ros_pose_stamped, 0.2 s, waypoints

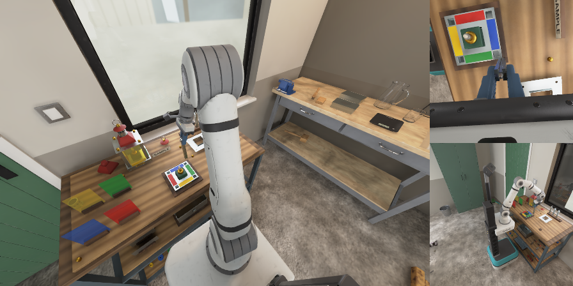R 528 -53 198, 1 26 -97, 100 -2 0, 15. Base. Camera -8 105 707, 60 -39 -70, -55 -83 0
pose: {position: {x: 0.5284, y: -0.0533, z: 0.1979}, orientation: {x: -0.710, y: -0.693, z: -0.094, w: 0.090}}
gripper: {position: 0.0153}
base: {forward: 0.0000, left: 0.0000, turn_left: 0.000}

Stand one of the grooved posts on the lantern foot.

pose: {position: {x: 0.5158, y: -0.0403, z: 0.1863}, orientation: {x: -0.686, y: -0.716, z: -0.090, w: 0.097}}
gripper: {position: 0.0004}
base: {forward: -0.0002, left: -0.0001, turn_left: -0.001}
